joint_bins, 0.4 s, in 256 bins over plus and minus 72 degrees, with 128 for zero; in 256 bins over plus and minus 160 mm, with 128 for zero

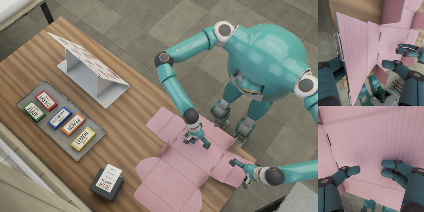R joints 103 49 -80 97 -86 62 -23, 505 -7 12, 0 34 -94, 3 -94 -34, 43, tips 0 -31 129, 12 29 130, -12 29 130. L joints 84 81 -61 100 -61 63 -57, 515 204 73, 2 -57 -82, 2 -82 57, 45, tips 0 31 129, 12 -31 131, -12 -31 131. Torso joints 398. Base. Camera 1028 188 1479, -34 -30 -89, -65 76 -1

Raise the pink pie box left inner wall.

128 128 128 128 128 128 128 111 128 128 128 128 129 128 128 129 128 130 125 128 131 125 127 134 89 128 128 128 128 129 127 128 129 127 128 128 128 128
